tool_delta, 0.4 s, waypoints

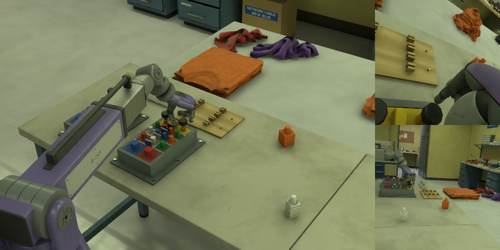R -44 1017 1463, -2 100 -1, 94 2 34, 20, tips 15 19 122, 15 75 123, 7 33 75, -8 29 69, -17 31 59. Base. Camera 1115, -2 58 82, 100 3 0

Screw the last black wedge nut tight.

R500500500500500500498t500502500i500499499m500502508r500502506l500501508 B500500500
